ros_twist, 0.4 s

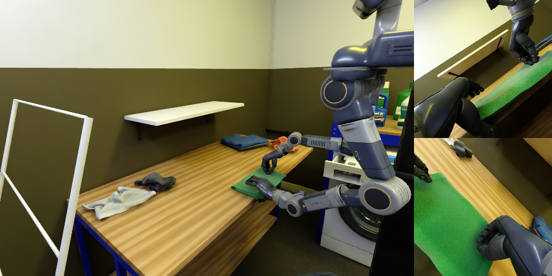R 446 -102 824, 4 1 -100, 97 24 4, 0, tips 15 42 123, 21 54 125, 4 53 125, -13 50 122, -27 51 110. L 406 108 816, 74 -20 -65, -62 18 -76, 80, tips 15 1 124, 21 -95 126, 4 -94 126, -13 -95 121, -27 -96 107. Base. Camera -42 958 1354, 64 -72 -28, -75 -66 -3

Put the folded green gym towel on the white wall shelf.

right_twist: {linear: {x: 0.000, y: 0.000, z: 0.000}, angular: {x: 0.00, y: 0.00, z: 0.00}}
right_gripper: {position: 0.000}
right_thumb: {thumb_x: 0.000, thumb_y: 0.000, thumb_z: 0.000}
right_index: {index_x: 0.000, index_y: 0.000, index_z: 0.000}
right_middle: {middle_x: 0.000, middle_y: 0.000, middle_z: 0.000}
right_ring: {ring_x: 0.000, ring_y: 0.000, ring_z: 0.000}
right_little: {little_x: 0.000, little_y: 0.000, little_z: 0.000}
left_twist: {linear: {x: 0.004, y: 0.002, z: 0.021}, angular: {x: -0.04, y: -0.13, z: 0.00}}
left_gripper: {position: 0.080}
left_thumb: {thumb_x: 0.000, thumb_y: 0.000, thumb_z: 0.000}
left_index: {index_x: 0.000, index_y: 0.000, index_z: 0.000}
left_middle: {middle_x: 0.000, middle_y: 0.000, middle_z: 0.000}
left_ring: {ring_x: 0.000, ring_y: 0.000, ring_z: 0.000}
left_little: {little_x: 0.000, little_y: 0.000, little_z: 0.000}
cmd_vel: {linear: {x: 0.000, y: 0.000}, angular: {z: 0.000}}
